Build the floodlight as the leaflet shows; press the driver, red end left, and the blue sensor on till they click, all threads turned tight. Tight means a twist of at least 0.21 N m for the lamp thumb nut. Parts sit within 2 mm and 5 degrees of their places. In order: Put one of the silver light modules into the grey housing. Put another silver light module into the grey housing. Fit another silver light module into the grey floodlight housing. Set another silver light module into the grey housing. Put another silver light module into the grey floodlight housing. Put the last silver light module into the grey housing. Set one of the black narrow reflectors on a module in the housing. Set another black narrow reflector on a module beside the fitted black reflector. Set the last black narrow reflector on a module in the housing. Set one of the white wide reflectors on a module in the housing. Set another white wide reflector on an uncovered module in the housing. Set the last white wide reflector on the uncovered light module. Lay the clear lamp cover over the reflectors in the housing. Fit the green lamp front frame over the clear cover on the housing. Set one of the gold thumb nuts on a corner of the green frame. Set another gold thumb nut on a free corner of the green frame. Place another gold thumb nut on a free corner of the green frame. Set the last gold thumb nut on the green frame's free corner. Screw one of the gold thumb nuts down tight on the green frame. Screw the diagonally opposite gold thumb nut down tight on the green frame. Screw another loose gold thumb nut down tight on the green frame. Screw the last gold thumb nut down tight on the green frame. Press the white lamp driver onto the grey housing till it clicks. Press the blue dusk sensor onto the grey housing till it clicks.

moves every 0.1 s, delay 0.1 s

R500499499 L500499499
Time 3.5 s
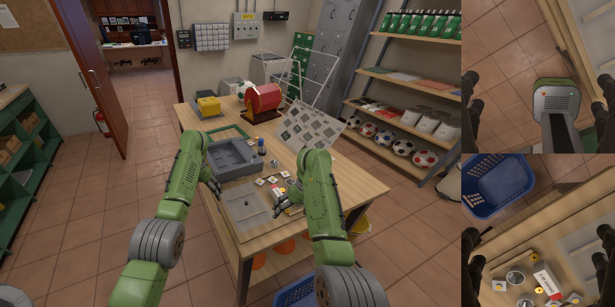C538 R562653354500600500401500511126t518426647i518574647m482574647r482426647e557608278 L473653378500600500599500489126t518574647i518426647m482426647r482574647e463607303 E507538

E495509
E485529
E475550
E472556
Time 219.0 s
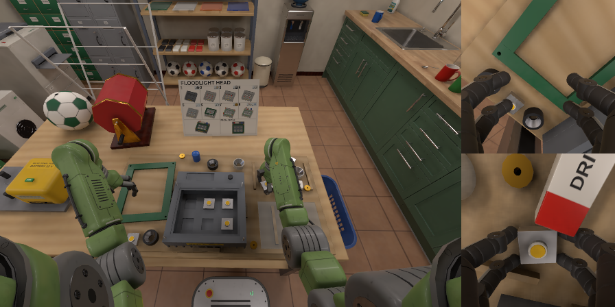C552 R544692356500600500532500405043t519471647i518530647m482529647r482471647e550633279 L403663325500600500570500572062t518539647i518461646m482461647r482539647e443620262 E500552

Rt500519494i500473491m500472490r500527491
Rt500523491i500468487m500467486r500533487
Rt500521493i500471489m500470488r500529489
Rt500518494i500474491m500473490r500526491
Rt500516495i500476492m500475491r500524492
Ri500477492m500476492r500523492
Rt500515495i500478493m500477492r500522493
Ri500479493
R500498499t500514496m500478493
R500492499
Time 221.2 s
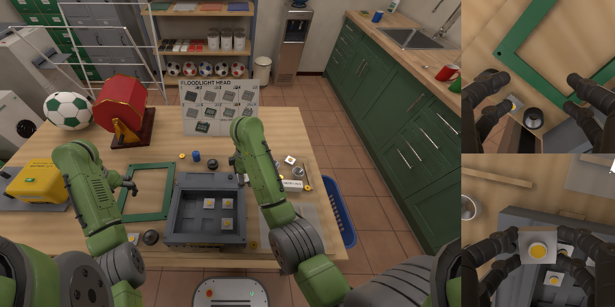C552 R512659344501600500520500402039t519473646i518527646m482527646r482473646e541621277 L403663325500600500570500572062t518539647i518461646m482461647r482539647e443620262 E500552

R448506480500507501500
R448508480500507501500
R448509480500506501500
R449510480500506501500
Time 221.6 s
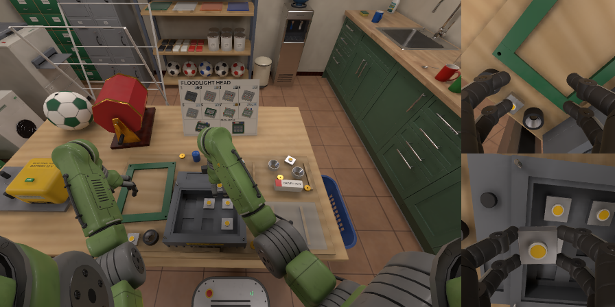C552 R493661337501600500512500401039t519473646i518527646m482527646r482473646e533624276 L403663325500600500570500572062t518539647i518461646m482461647r482539647e443620262 E500552

R450509480500506501500
R453511481500506501500
R458515483500505501500
R470522488500504501500
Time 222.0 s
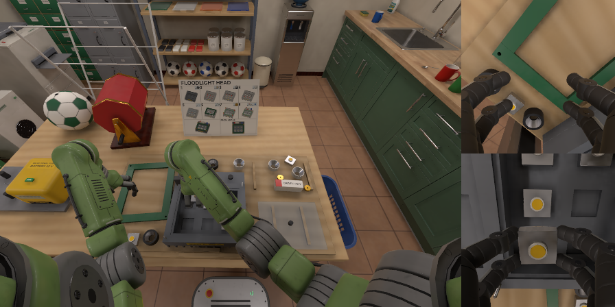C552 R469667328501600500502500400039t519473646i518527646m482527646r482473646e523627276 L403663325500600500570500572062t518539647i518461646m482461647r482539647e443620262 E500552

R482527493
R493525497
R500517499
R502509499
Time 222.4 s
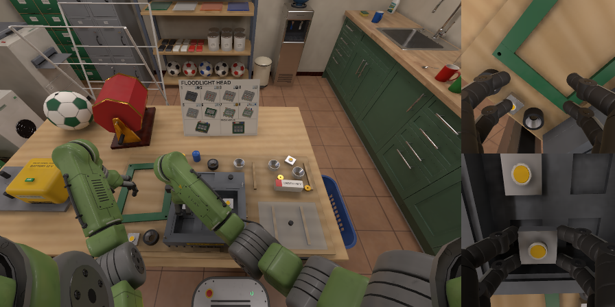C552 R462676325501600499499499400039t519473646i518527646m482527646r482473646e518630276 L403663325500600500570500572062t518539647i518461646m482461647r482539647e444620262 E500552

hold
hold
hold
R501502500
R502504500
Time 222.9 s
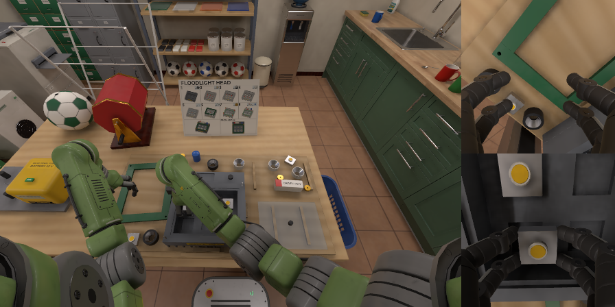C552 R462679325500600500499500400039t519473646i518527646m482527646r482473646e519631275 L403663325500600500570500572062t518539647i518461646m482461647r482539647e443620262 E500552

R502506499
R502506499t500510497i500485496m500484495r500516495
Rt500504499i500495499m500494499r500505499
R501500499t500499500i500501500m500501500r500499500
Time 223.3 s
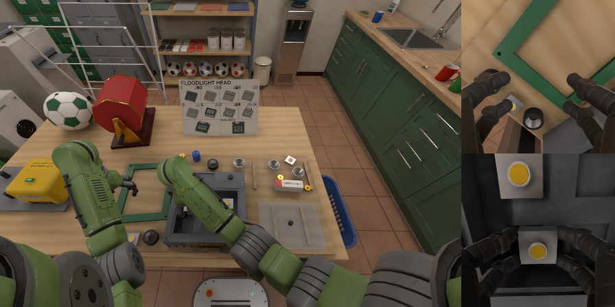C552 R462681325500600500499500400039t519473646i518527646m482527646r482473646e519632275 L403663325500600500570500572062t518539647i518461646m482461647r482539647e443620262 E500552

Rt500499500i500501500m500501500r500499500
Rt500498500i500501500m500502500r500499500
Rt500498500i500502500m500502500r500498500
Rt500498500i500502500r500498500
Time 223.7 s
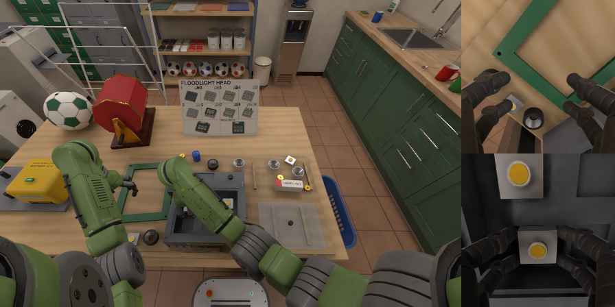C552 R462682326500600500499500400043t519470646i518529646m482529646r482470646e519632275 L403663325500600500570500572062t518539647i518461646m482461647r482539647e443620262 E500552

hold
hold
Rm500501500
R501499499501500500500i500501500r500499500
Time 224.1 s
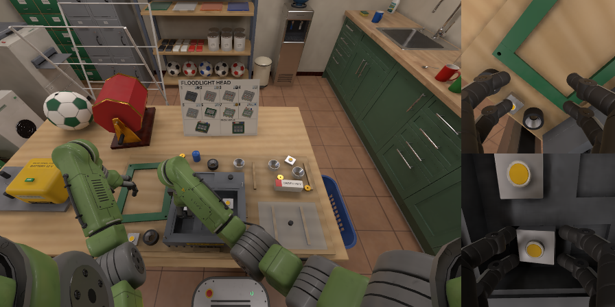C552 R462682326500600500499500400047t519468646i518531646m482531646r482469646e519632275 L403663325500600500570500572062t518539647i518461646m482461647r482539647e443620262 E500552

R501498499506500500500t500499500m500501500
R501496498511500500500m500501500
R501496496515500500500
R501495497518501500500
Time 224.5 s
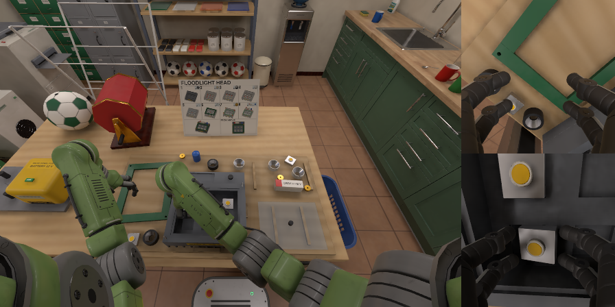C552 R463681326500599510499510401048t519468646i518532646m482532646r482468646e520634272 L403663325500600500570500572062t518539647i518461646m482461647r482539647e443620262 E500552

R501495498518501500500
R501495500515500500500
R501497503509500500500
R501499507
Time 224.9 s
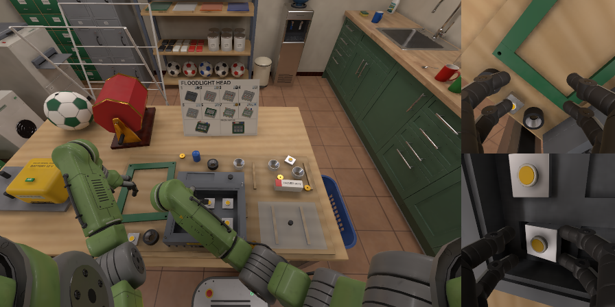C552 R462679326500595532499532405048t519468646i518532646m482532646r482468646e524638265 L403663326500600500570500572062t518539647i518461646m482461647r482539647e443620263 E500552

R501500509501500500500
R501500507
R501499503
R501499500
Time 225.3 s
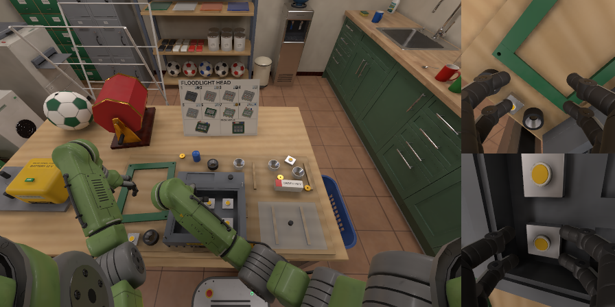C552 R462679329501594534499534406048t519468646i518532646m482532646r482468646e524638265 L403663325500600500570500572062t518539647i518461646m482461647r482539647e443620262 E500552

hold
hold
R501494496
R501488494
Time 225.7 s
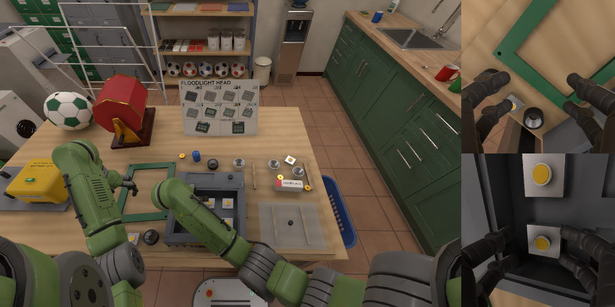C552 R462679330501594534499534406049t519468646i518532646m482533646r482468646e524638266 L403663326500600500570500572062t518539647i518461646m482461647r482539647e443620262 E500552

R501485495498500500500
R502484498494500500500
R504483500489500500500
R508482502485500500500
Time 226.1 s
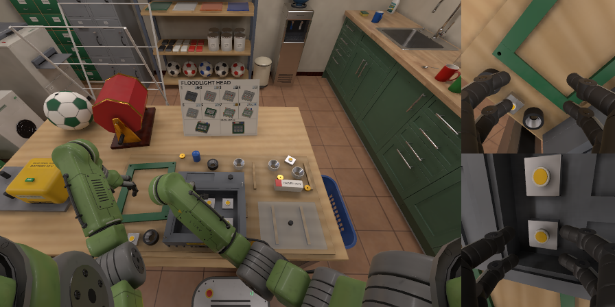C552 R463673328500596529499529404049t519468646i518532646m482532646r482468646e523637266 L403663325500600500570500572062t518539647i518461646m482461647r482539647e443620262 E500552

R515486503483500500500
R521490503483500501500
R531493503487500501500
R540492504491500500500
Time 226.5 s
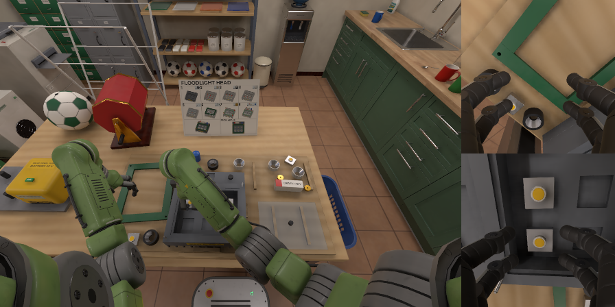C552 R470668329499600506499506400049t519468646i518532646m482532646r482468646e522631274 L403663325500600500570500572062t518539647i518461646m482461647r482539647e443620262 E500552

R549492504
R554491504
R556491504
R556492505
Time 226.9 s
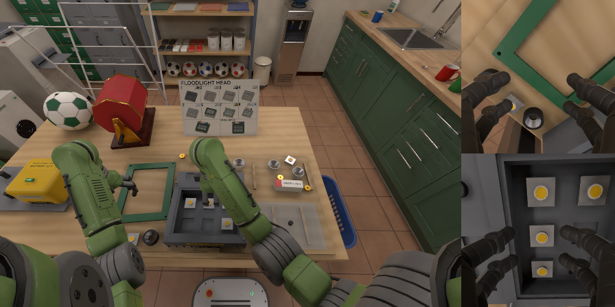C552 R489664331499600501499501400049t519468646i518532646m482532646r482468646e532629273 L403663325500600500570499572062t518539647i518461646m482461647r482539647e443620262 E500552

R556494505
R556495506
R556497506
R557499505
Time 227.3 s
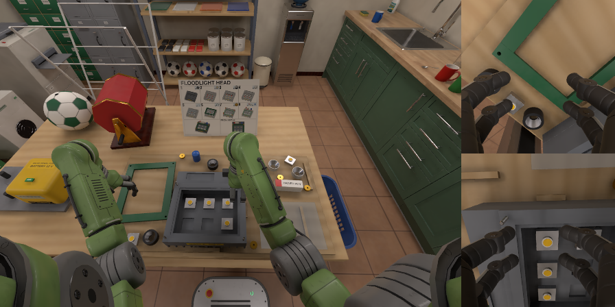C552 R512662334499600500499500400049t519468646i518532646m482532646r482468646e542627268 L403663325500600500570499572062t518539647i518461646m482461647r482539647e443620262 E500552

R557501505
R557501505
R557501505
R557501505
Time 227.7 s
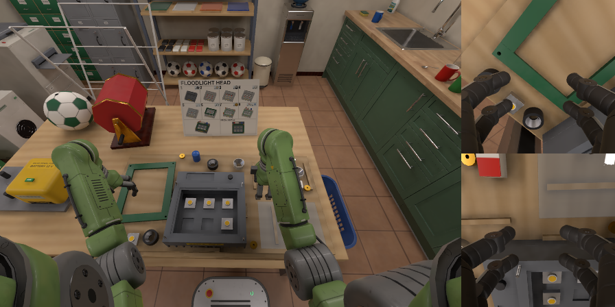C552 R535662336499600500499500400049t519468646i518532646m482532646r482468646e549626265 L403663325500600500570499572062t518539647i518461646m482461647r482539647e443620262 E500552

R557501505
R557501505
R557501505
R556501505
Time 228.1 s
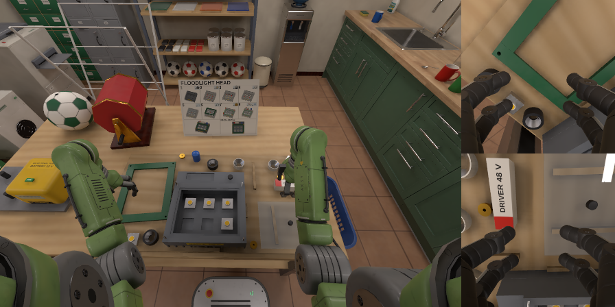C552 R559663339499600500499500400049t519468646i518532646m482532646r482468646e554625265 L403663325500600500570499572062t518539647i518461646m482461647r482539647e443620262 E500552

R556501505
R556500505
R556500505
R557501505
